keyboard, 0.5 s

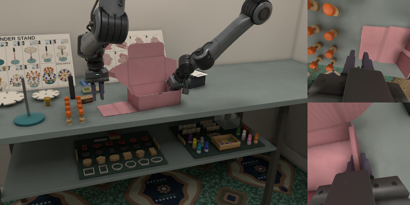R 97 495 1320, -23 84 49, 91 0 42, 13. L -236 448 1159, 1 100 0, 94 -1 35, 21. Base. Camera 522, 0 38 93, 100 -1 0

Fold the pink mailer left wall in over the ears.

R> x6 L> a9 f5 s1 q3 x21
